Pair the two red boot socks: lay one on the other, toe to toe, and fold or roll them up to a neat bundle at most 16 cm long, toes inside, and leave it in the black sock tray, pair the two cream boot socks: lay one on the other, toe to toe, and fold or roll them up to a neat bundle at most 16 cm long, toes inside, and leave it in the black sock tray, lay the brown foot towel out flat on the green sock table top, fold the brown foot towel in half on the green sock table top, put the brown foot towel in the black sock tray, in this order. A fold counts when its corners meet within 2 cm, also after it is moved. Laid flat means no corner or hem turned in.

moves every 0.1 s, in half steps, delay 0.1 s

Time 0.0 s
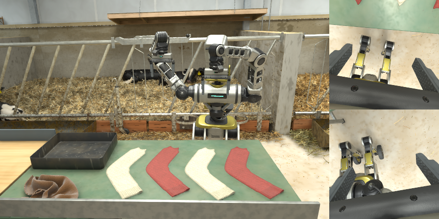C518 R495569609500600500402500519110e482548671 L562584558500600500402500519110e623543595

hold
R500496500 L500496500
R500486500e500486500 L500486500e500486500
R500472500e500470500 L500472500e500470500
R500460500e500460500 L500460500e500460500
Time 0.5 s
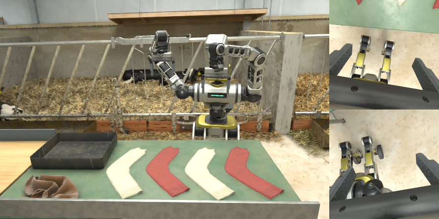C518 R495567609500600500402500519110e483547671 L562582558500600500402500519110e623542595

R500450500e502456498 L500450500e498458500
R500448500e504454497 L500448500e496458501
R500454500e502456500 L500454500e498458500
R500460500e500458500 L500458500e500458500
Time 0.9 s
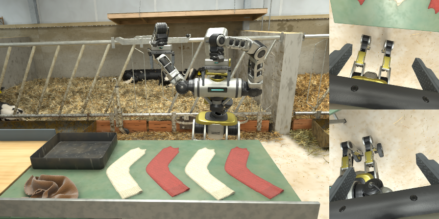C518 R495556609500600500402500519110e483538671 L562571558500600500402500519110e623533595

R500460500e498458500 L500460500e500458500
R500460500e500458500 L500460500e500458500
R500458500e500458500 L500458500e500458500
R500460500e500458500 L500460500e500458500
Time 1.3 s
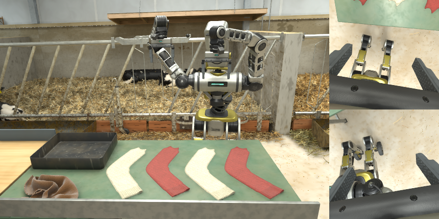C518 R495547609500600500402500519110e483529671 L562562558500600500402500519110e622524595

R500460500e498460500 L500460500e502458500
R500458500e500458500 L500458500e500458500
R500458500e500458500 L500458500e500458500
R500466500e496462503 L500466500e502458500
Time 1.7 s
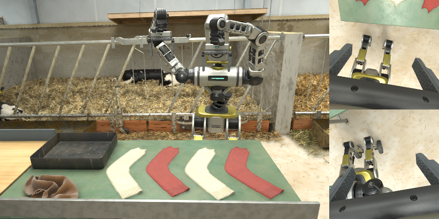C518 R495538609500600500402500519110e483520671 L562553558500600500402500519110e623515595

R500480500e494472503 L500480500e504466499
R500492500
hold
hold
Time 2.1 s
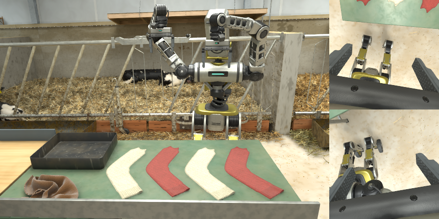C518 R495534609500600500402500519110e482514671 L562550558500600500402500519110e623508595

hold
hold
B500500498
B502500490
B506500477
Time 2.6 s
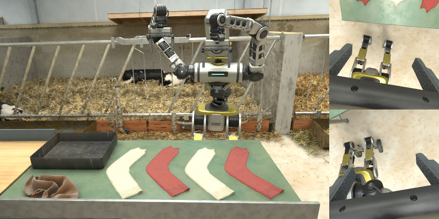C518 R495534610500600500402500520110e482514672 L562550558500600500402500520110e623509595

B509500463
L498500498 B512499450
R498500502 B515499440
L496500503 B517499432
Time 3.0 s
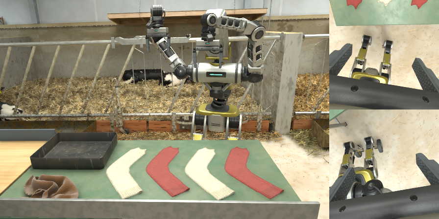C518 R489534617500600500405500531110e484514678 L549550558500600500405500531110e616509588

B517499427
B517499425
B517499427
B516499431
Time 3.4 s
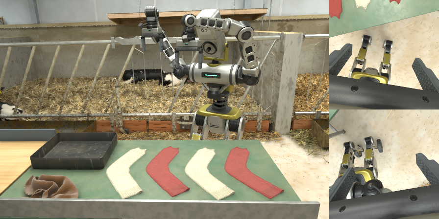C518 R481534632500600500414500551110e488514693 L526550561500600500414500551110e598509576

B515499439
B512499449
B509500461
B506500474
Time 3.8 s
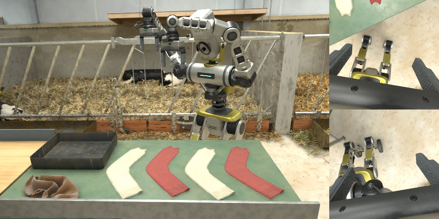C518 R476534644500600500424500565110e495514704 L508550567500600500424500565110e581509569

L502498498 B503500488
R499500496 L502500498 B501500488
R500500498 L502500498 B500500476
B500500464
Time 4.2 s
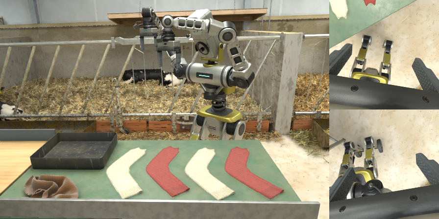C518 R476534648500600500428500569110e497514707 L504550569500600500428500569110e576509567

R501500504 B500500465
L500500502 B500500479
B503500498
B510500516
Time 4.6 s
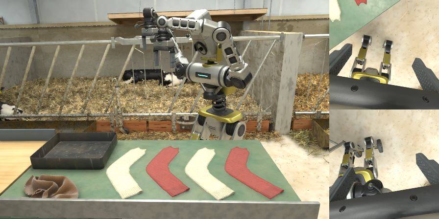C518 R477534657500600500434500575110e504514714 L499550576500600500434500575110e569509568

R497500496 B519500531
L497502494 B529501544
R497500494 B537502554
R499500494 B542503563
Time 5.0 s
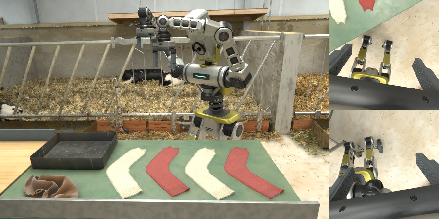C518 R467534636500600500425500566110e487514696 L499550558500600500425500566110e570509559

L501500496 B546503570
B549503574
B549503575
B547503573
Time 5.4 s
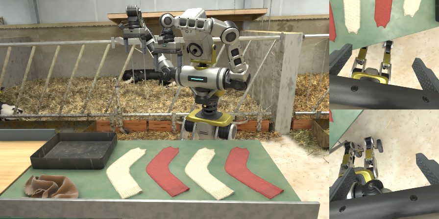C518 R457534602500600500414500551110e469514670 L504550532500600500414500551110e573509548

B544503568
B540503560
L500500502 B533502550
B525501538
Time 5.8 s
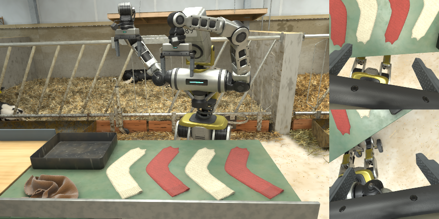C518 R455534566500600500406500533110e452514633 L514550506500600500406500533110e579509535

L499498504 B516500525
B507500511
R499500506
hold
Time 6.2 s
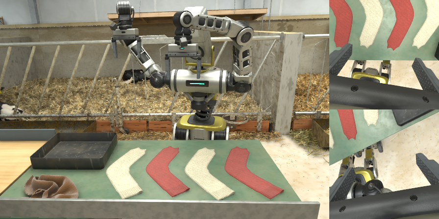C518 R455534554500600500404500527110e447514617 L518550498500600500404500527110e582509530

R500500502
hold
hold
hold
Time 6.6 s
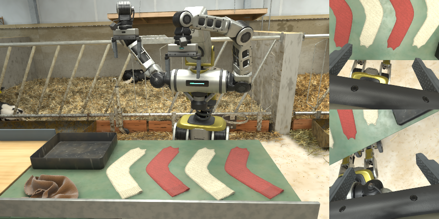C518 R455534555500600500404500527110e447514618 L518550499500600500404500527110e581509530

hold
R498500500
R495502505500504498500
R489506510497508496500
R482510517495510495500
R477512522495514493500
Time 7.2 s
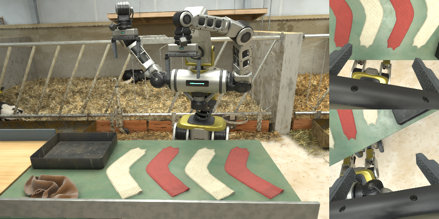C518 R454535556501600499404501530110e446515619 L518550498500600500404500527110e581509530

R473516524494518489500e482530531
R471524524494520487500e479538535
R472530526494520485500e473548534
R472536526493520483500e468556533
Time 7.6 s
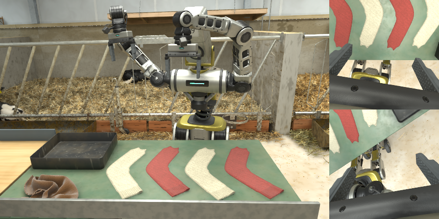C518 R449539561509599494409510541110e442522625 L518550499500600500404500527110e581509530

R473544524495520481500e468562529
R478550517497518478500
R487554510496516476500
R496556503498514476500e462578504
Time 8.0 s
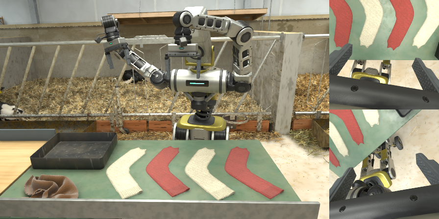C518 R443548566522597488419525553110e435536632 L518550499500600500404500527110e581509530

R503556493501510478500e460582492
R514556484503504479500e463576479
R525554476503500481500e465572467
R534548471506496485500e465568453
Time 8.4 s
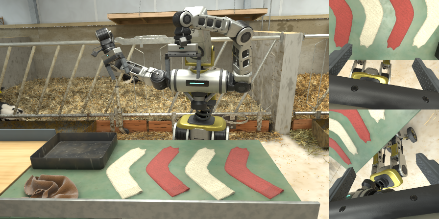C518 R444560565537592485428538558110e426553630 L518550499500600500404500527110e581509530

R544542467506494489500e465562439
R552536466507490493500e472550431
R558528465508488499500e477538425
R560524469509486503500e482524420 Le500500500
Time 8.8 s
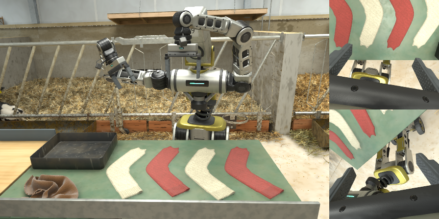C518 R453569558546588491429542557110e420566618 L518550499500600500404500527110e581509530

R561518473507486507500e490510421
R561514477506486513500e492496420 Le500502500
R558512481505486518500e499484425
R553510486503488520500e502478433
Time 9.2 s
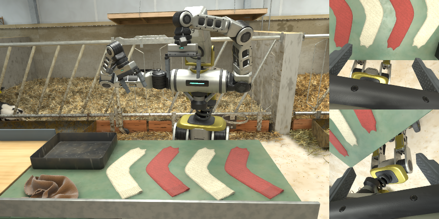C518 R466574552541591501422535552110e417569601 L518550499500600500404500527110e581509530

R547508491503490520500e507470438
R542508494503492522500e509470440
R536508497501494522500e513464450
R528508500499494520500e514466459
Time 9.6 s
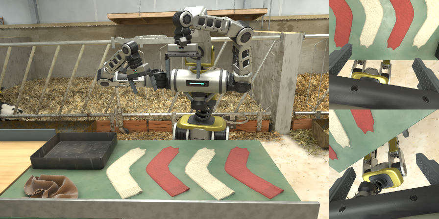C518 R477576549526596506413520546110e418563586 L518549499500600500404500527110e581509530

R522506501499496518500e513468468
R516504502498498516500e512472474
R512504500500498512500e511476480
R508502501499498510500e508484485
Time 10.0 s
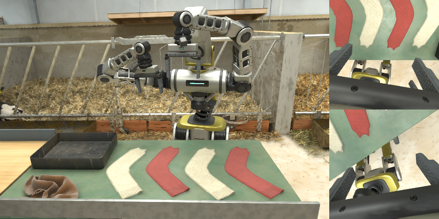C518 R482577549511599506410507543110e421556579 L518550499500600500404500527110e581509530

R504502501e505490493
hold
R500500500500500500500
hold
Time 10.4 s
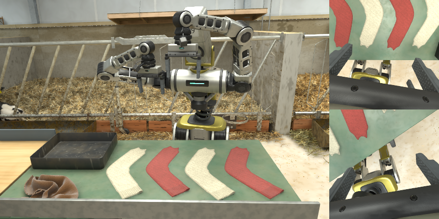C518 R483578550506600506410503542110e422553577 L518550499500600500404500527110e581509530

hold
R520510497502504498500 L515514490500496500500
R541520492504508497494 L529532479500490500494
R563530487504510497500 L546546467500486500500e549510473
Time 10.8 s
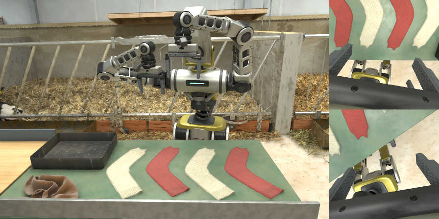C518 R484578549507600506410503544110e422553576 L519551498500600500403500526110e583509530

R577536485505512495493 L555556462500484500495e556514467
R590544483507516495500 L566568454500480500500e567522460
R604550480507518493495 L575578446500478500495e571526459
R612554479507520493500 L581584444500476500500e574538455
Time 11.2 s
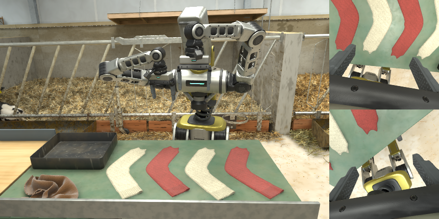C518 R500586546510599510415503552099e429551562 L530562490500600500401500514099e594512523

R612554477507520493494 L581584444500476500495e570544457
R612554477507520493500 L579584444500476500500e569552459
R612554477507520491495 L579584444500476500494e565556464
R612556477507520491500 L579584444500476500500e564564466
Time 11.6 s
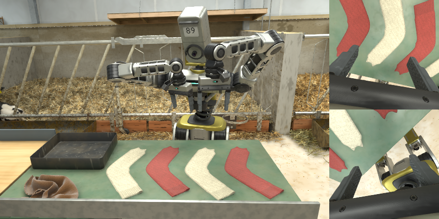C518 R524598542516598514423503564088e444551544 L548581478500600500400500496089e610521514

R612554477507520493495 L581582444500476500495e558566471
R614554477507520493500 L581582444500476500500e555568476
R614554477507520491495 L579582444500476500495e548564481
R612554477507520491500 L579584444500476498500e542566486
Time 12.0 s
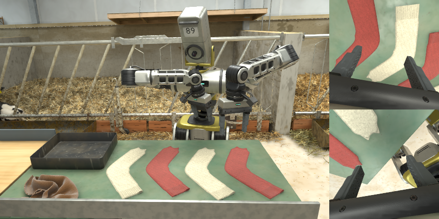C518 R548610537523596517433503574078e463555531 L565599465500600500402500478078e623535508

R612554477505520493495 L579584444498476498495
R612554475505520493500 L579582444498476500500
R608552476507520493496 L579578446500476500496e523558491
R596546480507516493500 L568570452500478500500e517554491
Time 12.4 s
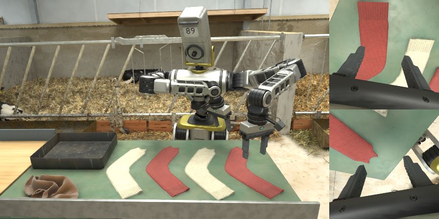C518 R572621533530594518445502583068e484563524 L582617453500600500408500461068e630548505

R580538482503514493500 L557560459498482500500
R562530485503512493500 L544546469498488498500
R547522487501510496500 L535536477500490498500
R527514492 L518520485500494500500
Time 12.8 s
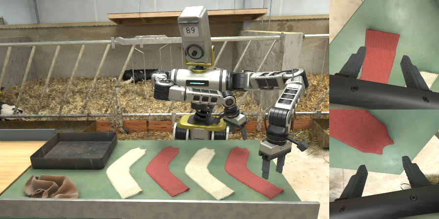C518 R590630529535592518454500589064e499570524 L595630445500600500414500449064e633557503

R510504497500502500497 L505506495500498500497
R500500500500500498497 L498498500498500500497
hold
R500500500500500500500 L500500500500500500500
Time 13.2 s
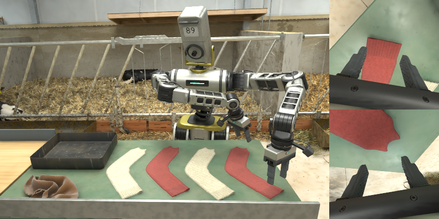C518 R593632528537591518456500590061e502571524 L597633443500600500416500447061e632559503

hold
hold
hold
R496518501500500500491 L499518504500500500491
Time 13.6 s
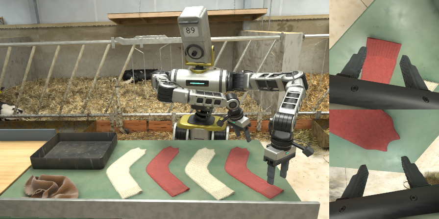C518 R593632528537591518456500590061e502571524 L597633443500600500416500446061e632559503

R494538503500500500478 L497538507500500500478
R494554503 L497556507500498500500
R496560503 L497560507
R496552503 L497550505
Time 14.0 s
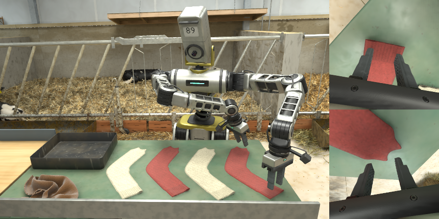C518 R592640529537591518456500590039e501575524 L596642444500600500416500446039e632562502

R498536500500500500491 L498534502500500500491
R500516498 L498516500
R500506498500500500490 L498506502500500500490
R497506496500500502490 L500508502500500500490
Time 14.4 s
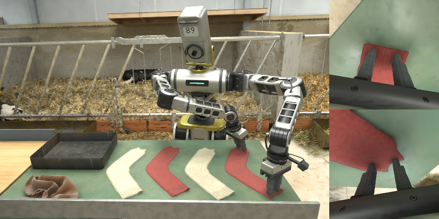C518 R592646529537591518456500590020e502579525 L596647444500600500416500446020e631565501

R495506497500500502494 L501508504502500500494
hold
R497508496500500502494 L499508504502500500494
R497508496
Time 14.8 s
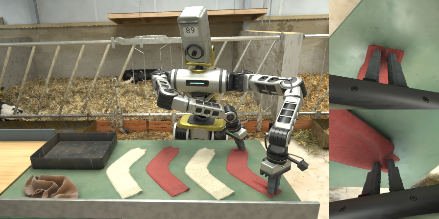C518 R592646529537591518456500590007e502579525 L596647445500600500416500446007e631565501

R497508496500500502495 L501508504500500500495
R495508495 L501508504
R495508495 L501510504
hold
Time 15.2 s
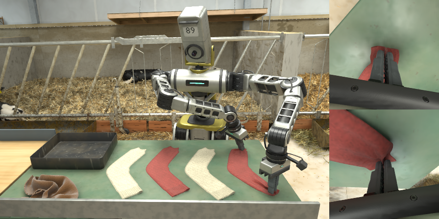C518 R592646528537591518456500590003e502579525 L595647445500600499416499446004e631565502

hold
hold
R493490495 L497490505
R489466494 L493468505
R487436496 L486436502e503468506
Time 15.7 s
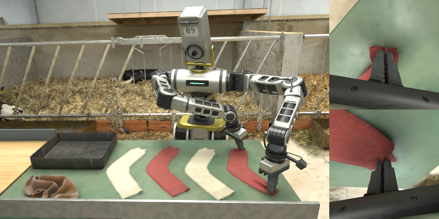C518 R591645527536591518456500590003e501579524 L595646446500600500416500445004e632564502

R483416496 L482414503e499456506
R479408495 L481406505
R475406494 L477408505
R467408495 L466410505500500502500
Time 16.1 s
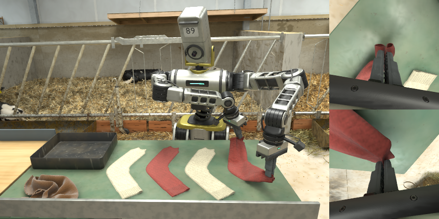C518 R587627526536591518456500590003e496570524 L591628446500600499416500445004e632557503

R453416495 L452414505498502502500
R433432498 L432430506496502503500
R415448500e417470512 L414448507497500505500e456470490
R403470502 L400470507495500505500e447478486
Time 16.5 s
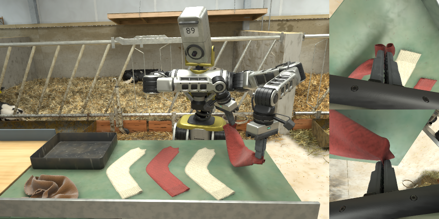C518 R575610526537591518456500590003e485561524 L579611448498600498416497446004e628549503

R398488505 L393486504493500507500e443486484
R394500506 L391498504493500507500
R394504506 L391502504493500507500
R394504506500502500500 L392502506491502507500
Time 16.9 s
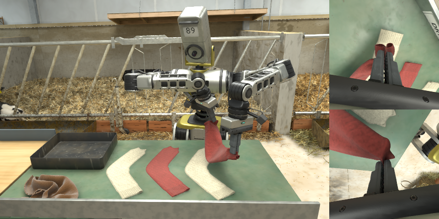C518 R553607527537591518456500590003e464559529 L556608449494600493416491446004e616546500

R394504506 L394502506491502507500
R394504506 L392500506491500509500
R394504506 L392502506493500509500
R394504506e426508574 L392502506493502507500e417504502
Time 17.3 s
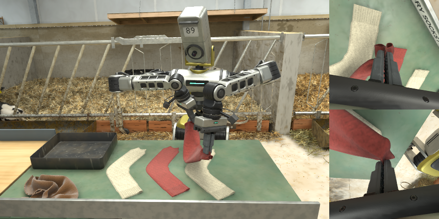C518 R530608528537591517457501590003e444563541 L533608450488599487416483448004e601547497

R394502506 L392502506491502507500
R394502506 L392502506491500507500
R395504503 L391502504493500507500
R400504505 L395502503493500507500
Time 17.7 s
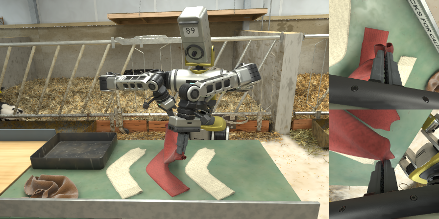C518 R507609529537591517457501590003e428565558 L510609451484597482417477449004e583549499

R406502504 L406502506493500507500
R428502505 L428500505493502505500
R452502503 L450500501495502505500
R476502500 L474500500
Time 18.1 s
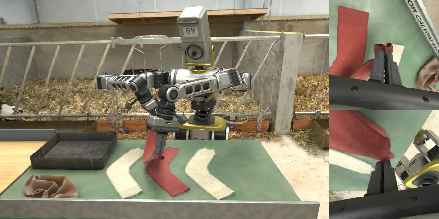C518 R489609530537591517457500590003e421568573 L491609452480595478417471451004e564555504

R492500499 L492500499
hold
R500500500500502500500
R500500500
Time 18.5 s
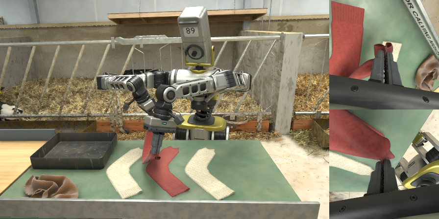C518 R487609530537591517457500590003e420568575 L489609452479595478418470452004e561556505

L500500500
hold
hold
R502518500e500500500 L500518498
